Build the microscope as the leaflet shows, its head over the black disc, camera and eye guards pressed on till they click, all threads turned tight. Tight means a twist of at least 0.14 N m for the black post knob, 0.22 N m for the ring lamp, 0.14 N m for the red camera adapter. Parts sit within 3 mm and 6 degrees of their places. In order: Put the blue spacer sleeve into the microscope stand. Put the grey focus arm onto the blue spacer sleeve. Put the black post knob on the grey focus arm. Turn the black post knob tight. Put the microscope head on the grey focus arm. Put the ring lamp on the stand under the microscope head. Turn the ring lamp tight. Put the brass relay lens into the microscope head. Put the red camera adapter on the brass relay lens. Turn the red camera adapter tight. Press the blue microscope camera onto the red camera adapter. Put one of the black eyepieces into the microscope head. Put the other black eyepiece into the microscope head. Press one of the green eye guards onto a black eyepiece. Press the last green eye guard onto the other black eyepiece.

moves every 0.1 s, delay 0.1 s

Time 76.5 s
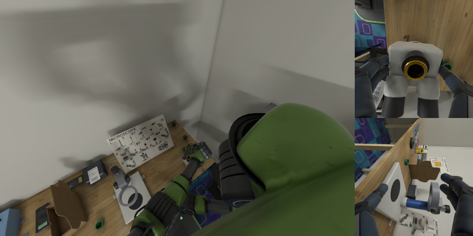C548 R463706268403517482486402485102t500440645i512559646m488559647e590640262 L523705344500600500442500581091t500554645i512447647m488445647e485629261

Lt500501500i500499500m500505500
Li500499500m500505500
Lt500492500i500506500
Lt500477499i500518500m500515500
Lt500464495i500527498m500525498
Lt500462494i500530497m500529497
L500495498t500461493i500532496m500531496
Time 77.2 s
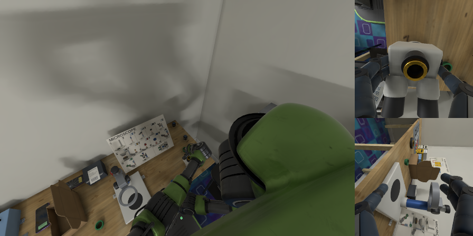C548 R463706268403517482486402485102t500440645i512559646m488559647e590640262 L523705344501600500442500581086t500551645i512449646m488449646e485629261

L500488498
L501480499501499499500
R500499498 L503472501502497498500
L505472502502495496500
L506474502503492494500
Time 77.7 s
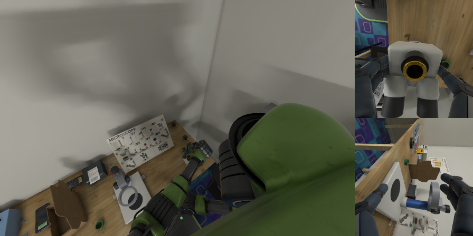C548 R463706268403517482486402485102t500440645i512559646m488559647e590640262 L524698344503600501439501579085t500551645i512449646m488449647e484631259

L506481503503493494500
L504488502502495495500
hold
hold
hold
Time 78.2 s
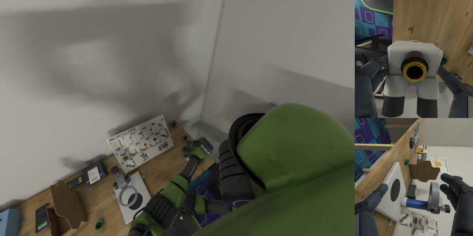C548 R463706268403517482486402485102t500440645i512559646m488559647e590640262 L526695345508600503434503575085t500551645i512449646m488449647e484631259

B499503498
B495511493
B490523485
B485534477
B481544471
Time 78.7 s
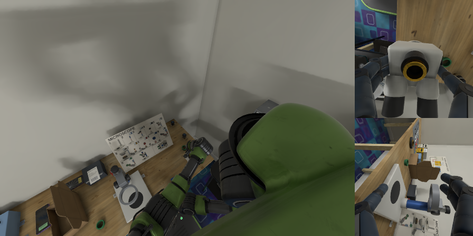C548 R463706266403516482486402485102t500440645i512559646m488559647e588639260 L525695344508600503434503575085t500551645i512449646m488449647e482631256

B478552467
B477557464
B477558462
B477557462
B478554464
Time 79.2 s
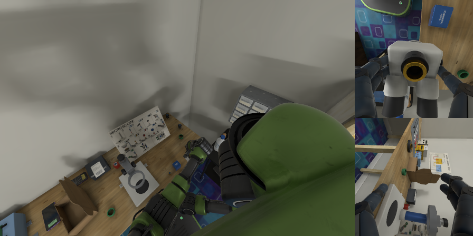C548 R463706268403517482486402485102t500440645i512559646m488559647e590640263 L526694346508600504434503575085t500551645i512449646m488449647e484631260

B480548468
B484540474
B488529481
B492517488
hold
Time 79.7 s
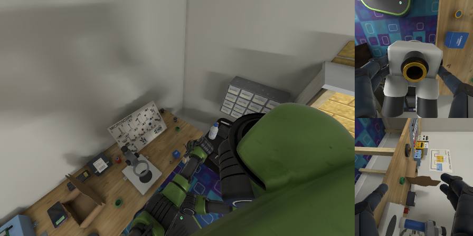C547 R464706269403517482486402484102t500440645i512559646m488559647e591640264 L527694346509600504434503575085t500551645i512449646m488449647e485631261

hold
hold
hold
hold
hold
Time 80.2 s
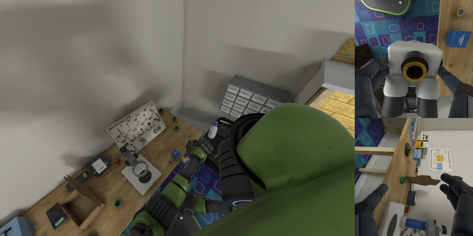C548 R463706267403517482486402485102t500440645i512559646m488559647e589640261 L526695345508600503434503575085t500551645i512449646m488449647e483631258

hold
hold
L501496500
hold
hold
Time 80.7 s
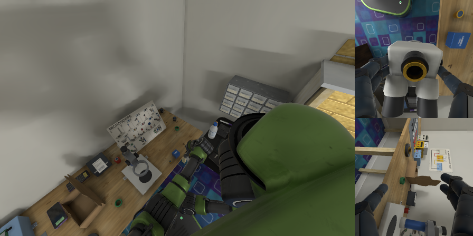C548 R463706268403517482486402485102t500440645i512559646m488559647e590640262 L526695345508600503434503575085t500551645i512449646m488449647e484631259

hold
L497494499500497498500
L494493501500493497500
L490492504500486494500
L486490506500479492500
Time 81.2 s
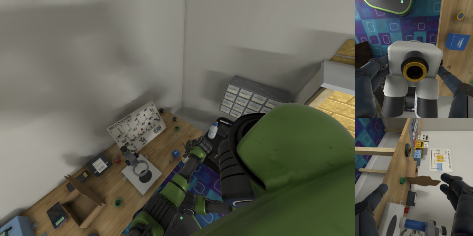C548 R463706268403517482486402485102t500440645i512559646m488559647e590640262 L524694346511599504428505569085t500551645i512449646m488449647e483631260

L480488508500472489500
L475487509499466488500
L473487511498463487500
L473487512498462487500
L473487513498462487500
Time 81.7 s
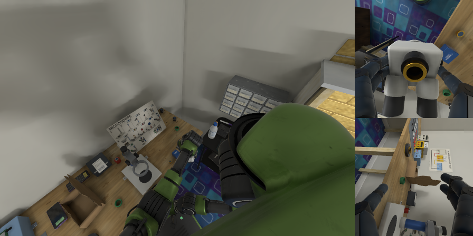C548 R463706268403517482486402485102t500440645i512559646m488559647e590640262 L515690351525596512406522525085t500551645i512449646m488449647e477631263

L473487512498462487500
L472488512497462486500
L472488513497462486500
L471489513497462486500
L472489512497462486500
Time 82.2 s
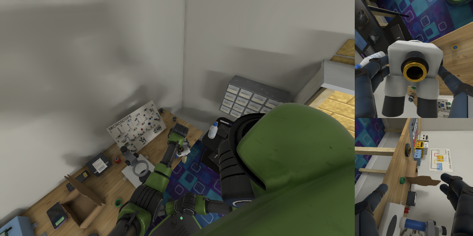C548 R464706268403517482486402485102t500440645i512559646m488559647e590639262 L503687358534591526415541468085t500551645i512449646m488449647e470630268

L471489511496463486500
L472489510496463486500
L472490510496463486500
L472490508496463486500
L472490506496463485500
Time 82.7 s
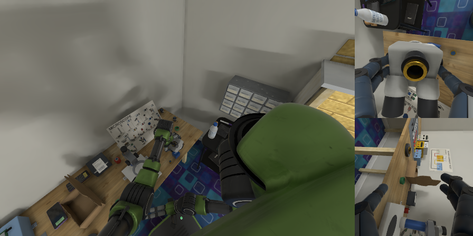C548 R464706268403517482486402485102t500440645i512559646m488559647e590639262 L490684364533585540458551425085t500552645i512449646m488449647e461630270

L472488505495463485500
L473488502494463485500
L474487500494463485500
L475485497493463485500
L476483495493463485500
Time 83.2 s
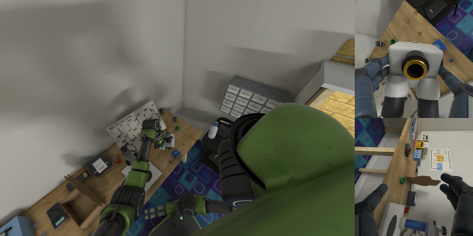C548 R464706267403517482486402485102t500440645i512559646m488559647e590639262 L478680366526583549519546413085t500552645i512450646m488450646e453633267

L476481492491464485500
L477479489490464485500
L478476484488465485500
L479473481487465486500
L481471476486465487500
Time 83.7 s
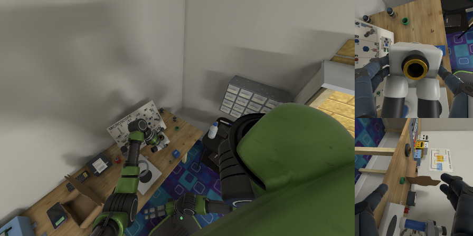C548 R464706268403517482486402485102t500440645i512559646m488559647e590639262 L468672361517587546572521434085t500552645i512450646m488450646e447638262

L481468474485465488500
L482466470483465489500
L482464468482465491500
L482464465482465492500
L481465464482465494500
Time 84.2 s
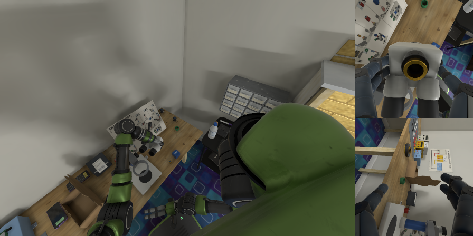C548 R464706268403517482486402485102t500440645i512559646m488559647e590639262 L460658349510595530598496481085t500552645i512449646m488449646e443642257

L481469463482464495500
L481472464483463497500
L481477466485462498500
L481482467487462499500
L480489468489461500500
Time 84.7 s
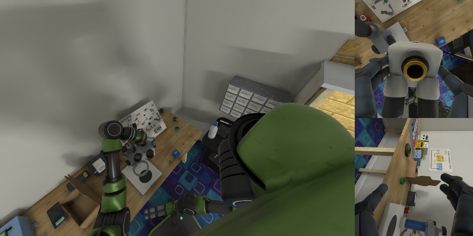C548 R464706268403517482486402485102t500440645i512559646m488559647e591639262 L451648333505599509592492539085t500552645i512449646m488449646e442645252

L480496469492461502500
L481507472494467503500
L484515477497474503500
L490519486498485502500
L495517493
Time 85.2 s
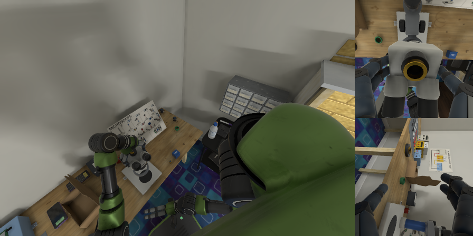C548 R464706268403517482486402485102t500440645i512559646m488559647e591639262 L443653322499600501564499577085t500552645i512449646m488449646e443650241

L499510498
L500503499
hold
hold
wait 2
L500496498500499500500
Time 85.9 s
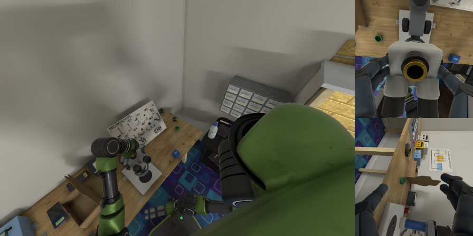C548 R464706268403517482486402485102t500440645i512559646m488559647e591639262 L443656322499600501563500578085t500552645i512449646m488449646e443651238

L500498499
L500501500499499500500
L500503500499500499500
L499502499499500499500
L499501498
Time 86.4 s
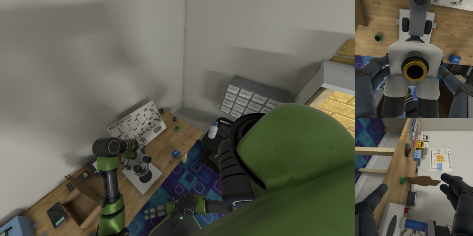C548 R464706268403517482486402485102t500440645i512559646m488559647e590639262 L443658322499600500562501578085t500552645i512449646m488449646e443651238

L500501498
L500501498
L500501499
L500500499
L500501499
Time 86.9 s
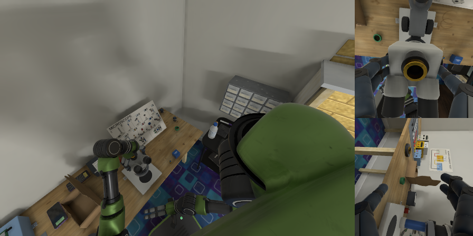C548 R464706268403517482486402485102t500440645i512559646m488559647e591639262 L443661322500600499562501578085t500552645i512449646m488449646e443651237

hold
L500498498
hold
hold
L500502499
L500509499
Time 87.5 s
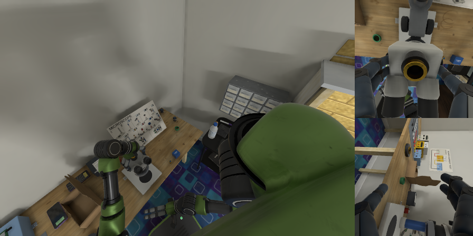C548 R464706268403517482486402485102t500440645i512559646m488559647e591639262 L443662322499600500562501578085t500552645i512449646m488449646e443652236

L500513499
L500513499
L500510499
L500508499
L500507499
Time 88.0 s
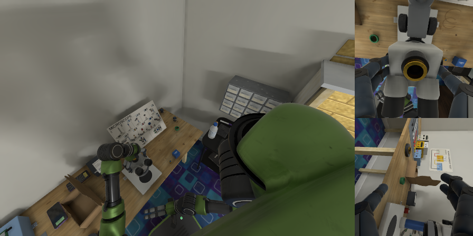C548 R464706268403517482486402485102t500440645i512559646m488559647e591639262 L443669323500600499562501578085t500552645i512449646m488449646e444653233

L500506499
hold
hold
hold
L500502498t500470497i500524498m500523498
L500501498t500490500i500508500m500508500
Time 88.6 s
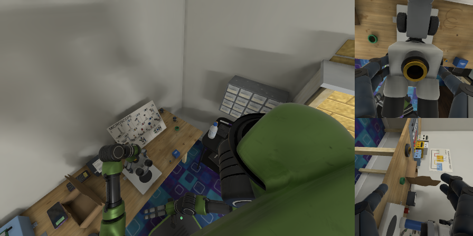C548 R464706268403517482486402485102t500440645i512559646m488559647e590640262 L443671323499600500562501578086t500552645i512449646m488449646e443653233

Lt500501500i500499500m500499500
Lt500502500i500498500m500498500
Lt500503500i500497500m500497500
L500499499t500503500i500497500m500497500
L500489499t500510500i500492500m500492500
L500477499t500507500
L500463499i500496500m500496500
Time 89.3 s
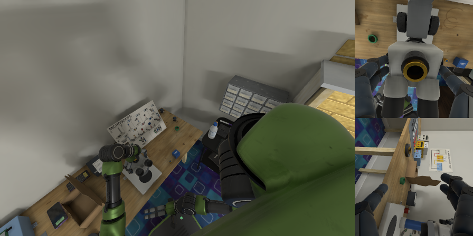C548 R464706268403517482486402485102t500440645i512559646m488559647e590640262 L443670323500600499562501578102t500561645i512441646m488442646e443652234

L498455497501501501500
L487457487507506507500t500500501
L475467475514512513500
L467482465517519520500
L467493462516523524500
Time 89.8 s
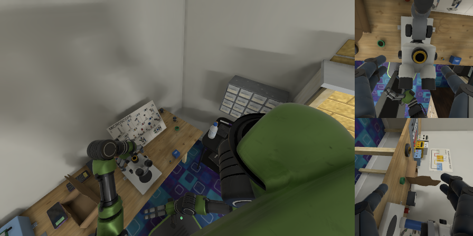C548 R464706268403517482486402485102t500440645i512559646m488559647e590639262 L437653318490599511569499572106t500563646i512439646m488439646e442653231

L470503463512526527500
L473508466509527528500
L475513469505528529500
L477516470501528529500
L479519471498528528500
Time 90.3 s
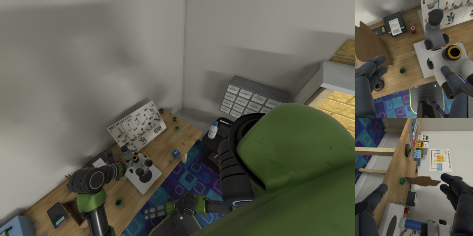C548 R464706268403517482486402485102t500440645i512559646m488559647e590640263 L423655304461584537589523540106t500562646i512439646m488439646e447657208

L480521470495528528500
L480522469493529527500
L481523468490530526500
L482524467488530524500
L483525465486530523500
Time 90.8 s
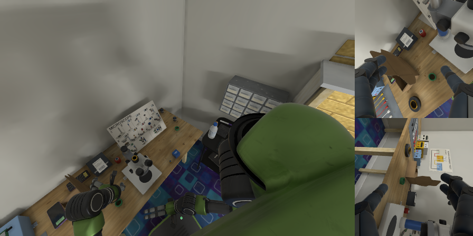C548 R464706268403517482486402485102t500440645i512559646m488559647e590640263 L414665290449569551579561496106t500562646i512439646m488439646e454655189

L484525463484530521500
L485524461483530520500
L485524460481531518500
L485525459480531516500
L485526459478531514500
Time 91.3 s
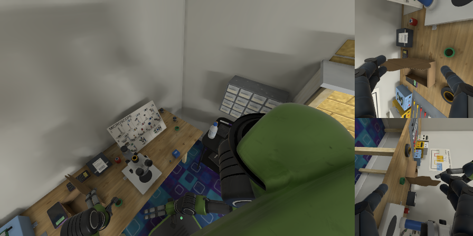C548 R464706268403517482486402485102t500440645i512559646m488559647e590640263 L406676274454568558543574448106t500562646i512439646m488439646e464651177

L484527459477530512500
L483528461475530510500
L482531462474529507500
L480534465473529504500
L478536468472529502500
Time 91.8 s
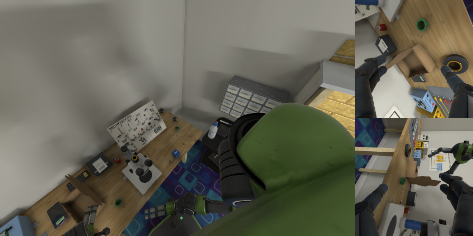C548 R464706268403517482486402485102t500440645i512559646m488559647e590640263 L399689255469582549498551414106t500562646i512439646m488439646e471649179

L476538471472529499500
L475539475472529497500
L476539478472528494500
L477536482474527493500
L482529487479523493500
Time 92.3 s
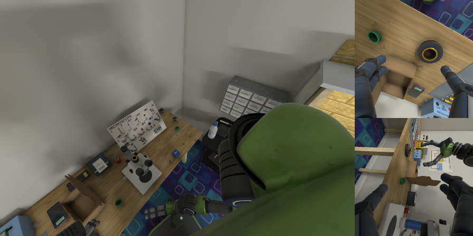C548 R464706268403517482486402485102t500440645i512559646m488559647e590640263 L390707242490598520458514410106t500562646i512439646m488439646e466654190

L487521491484518494500
L492513494490512496500
L495507496494507498500
L497503498
L499501500499501500500
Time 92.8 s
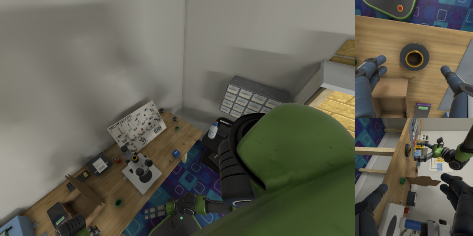C548 R464706268403517482486402485102t500440645i512559646m488559647e590640263 L385715238500600501439501421106t500562646i512439646m488439646e461655195

L500500500
hold
hold
hold
L500500500
hold
L500500501
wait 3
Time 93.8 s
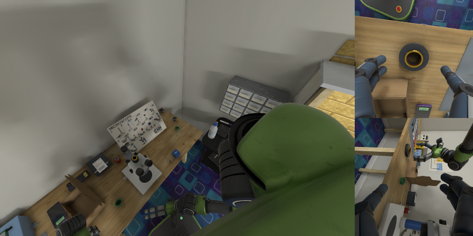C548 R464706268403517482486402485102t500440645i512559646m488559647e590640263 L385715238500600501439500421106t500562646i512439646m488439646e461655195

L500509499499501500500t500498500i500502500m500502500
L500519500t500496501i500504501m500504501
L500528500t500498499i500501500m500501500
L499531500t500499499
L499528499
L500521499t500501500
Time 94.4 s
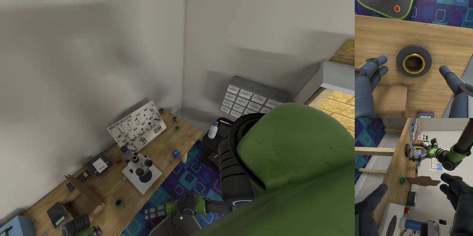C548 R464706268403517482486402485102t500440645i512559646m488559647e590640263 L385725238500600499438500421101t500560645i512441646m488441647e459655196

L500512500
hold
hold
hold
Lt500495500i500505500m500505500
L500498499t500494500i500506500
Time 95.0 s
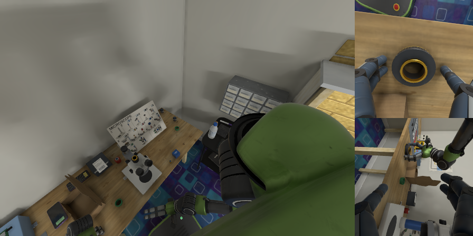C548 R464706268403517482486402485102t500440645i512559646m488559647e590640263 L385729239500600500438500421102t500560645i512441646m488441646e459656197

R501498503497504501500 L500490499t500494500i500506500m500506500
R502496508493509503500 L500479500t500494500i500506500m500506500
R503493516487516506500 L498466503503497502500t500494500i500506500m500506500
R504490523482522508500 L496456507507492505500t500494500i500506500m500506500
R505488529478526511500 L493448512511487508500t500494500i500506500m500506500
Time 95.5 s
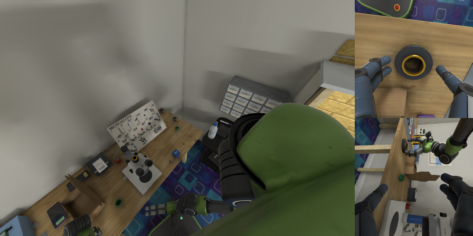C548 R464705272401511493489401497102t500440645i512559646m488559647e592638262 L384721239498600502440500420083t500551645i512451646m488450646e460655195

R506487532477527513500 L491443517515483510500t500494500i500506500m500506500
R507486536477528514500 L490442522519481512500t500494500i500506500m500506500
R507485539478528515500 L489442524521480512500t500495500i500505500m500505500
R508485542479529516500 L490443527523480511500t500495500i500505500m500505500
R509485543480529518500 L490445528523480510500t500495500i500505500m500505500
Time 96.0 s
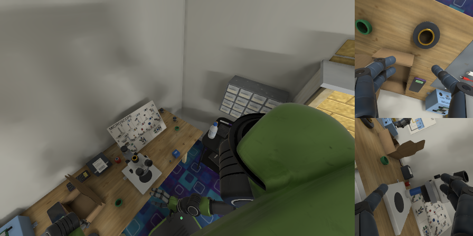C548 R467698289406496535516406531102t500440645i512559646m488559647e593637260 L380695249478594524463515408066t500542645i512459646m488459646e461655194

R510485541482527518500 L491449529523481509500t500495500i500505500m500505500
R511486538485525518500 L492454528523482508500t500495500i500505500m500505500
R512487538486525518500 L492456530524482506500t500495500i500505500m500505500
R514486540486527520500 L492456534527481505500t500495500i500505500m500505500
R515486542485528522500 L492456540529479504500t500495500i500505500m500505500
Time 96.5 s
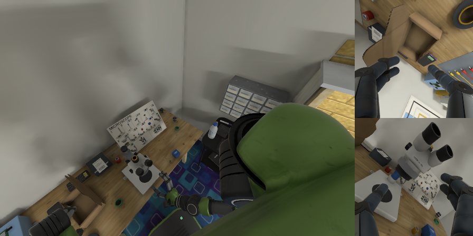C548 R472691308431486571555426539102t500440645i512559646m488559647e591639262 L375673262455577546486545412052t500535645i512466646m488466646e457656196

R516486541485528523500 L492457545531478502500t500495500i500505500m500505500
R516487540485528523500 L493461550532478499500t500495500i500505500m500505500
R515487537485528524500 L494467553533478495500t500495500i500505500m500505500
R515487534486527525500 L496474557532478492500t500495500i500505500m500505500
R514486531487527526500 L498480560531478488500t500495500i500505500m500505500
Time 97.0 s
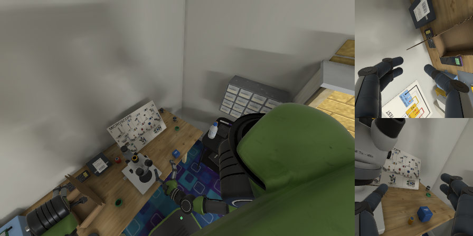C548 R480685326473489596589461521102t500440645i512559646m488559647e585643263 L372654285437551558513581443037t500527645i512473646m488473646e448657205

R513487528489526525500 L502486563529478485500t500495500i500504500m500505500
R512488525491524523500 L506493564526479482500t500495500i500504500m500504500
R509490520493520519500 L510498564523480480500t500495500i500504500m500504500
R506492513496514513500 L514503563520482478500t500495500i500504500m500504500
R504495506498508507500 L514504551515486482500t500495500i500504500m500504500
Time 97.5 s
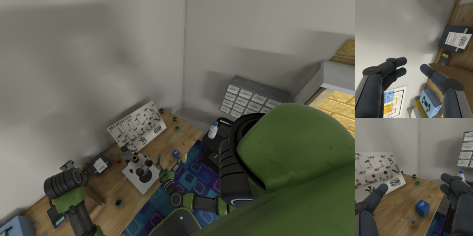C548 R487681338510502599599496490102t500440645i512559646m488559647e576648262 L373650313429545554547588489023t500519645i512480646m488479646e439655223

R502497502499504503500 L510503529509492489500t500495500i500504500m500504500
Lt500495500i500504500m500504500
Lt500495500i500504500m500504500
Lt500495500i500504500m500504500
Lt500495500i500504500m500505500
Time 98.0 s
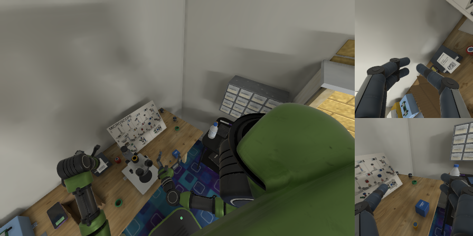C548 R488680339515504599599500485102t500440645i512559646m488559647e575648262 L376651323429548552558581504009t500512645i512485646m488485646e438654227

Lt500495500i500504500m500505500
L500500500t500496500i500504500m500505500
R501500500 Lt500497500i500505500m500505500
R501499500 Li500505500m500505500
Li500505500m500504500
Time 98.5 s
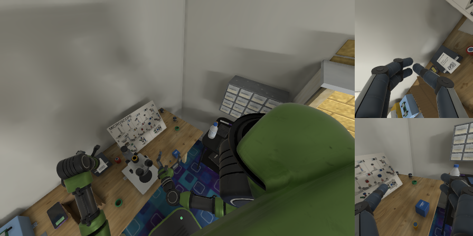C548 R488680339515504599599500485102t500440645i512559646m488559647e575648262 L376651323430548552558581503000t500506645i512491647m488492647e438654227

Lt500497499i500502499m500502499
Lt500489494i500507496m500508496
Lt500481489i500514493m500514493
L502500502500499498500t500482489i500514493m500515493
L510503519504495491500t500490495i500508497m500509496
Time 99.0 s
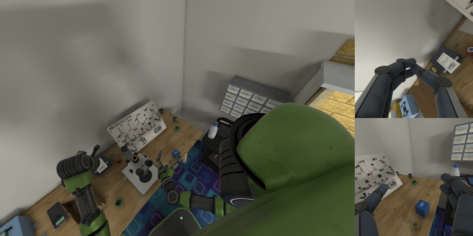C548 R488680339515504599599500485102t500440645i512559646m488559647e575648262 L377651324430549552559581504000t500501643i512496645m488497645e438654227

L520507539507490484500t500496499i500503499m500503499
L529510551508487478500t500502501i500498501m500499500
L535510553507486476500m500499500
L540510550504487476500
L544510546502489477500
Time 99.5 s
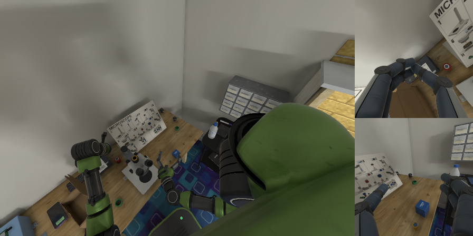C548 R488680339515504599599500485102t500440645i512559646m488559647e575648262 L389656344438565545578558523000t500503644i512494646m488495646e435649242

L548509541500491478500
L551508537499492478500
L554506532498494480500
L557505528496496481500
L559505522495498482500
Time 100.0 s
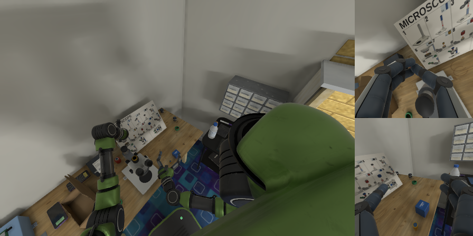C548 R488680339515504599599500485102t500440645i512559646m488559647e575648262 L413660361457583536589532533000t500503644i512494646m488495646e437641257

L561505518494499483500i500501500
L562505512494499484500
L563505509494499485500m500501500
L563507504493498485500
L563508501492497485500t500499500m500502500
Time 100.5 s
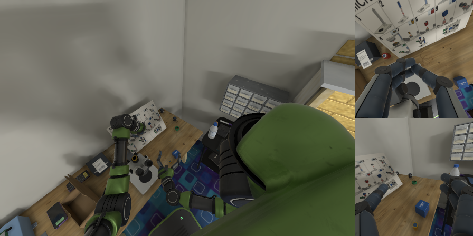C548 R488680339515504599599500485102t500440645i512559646m488559647e575648262 L441663367478594526594513533000t500503644i512495646m488495646e443636265

L563510498491494485500
L563511495491490485500
L562514492490485486500m500501499
L561516489490481487500
L559519486490477490500
